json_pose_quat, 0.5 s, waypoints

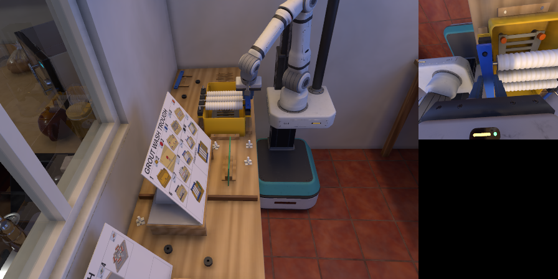R 245 -251 175, -35 -1 -94, 0 -100 0, 23. Base. Camera 1406 -283 964, -73 -11 -67, -8 99 -8
{"arm": {"position": [0.245, -0.251, 0.175], "rotation": [0.002, 0.984, 0.001, -0.177], "gripper": 0.023}, "base": [0.000, 0.000, 0.000]}

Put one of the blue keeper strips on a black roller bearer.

{"arm": {"position": [0.245, -0.251, 0.162], "rotation": [0.003, 0.984, 0.001, -0.176], "gripper": 0.000}}
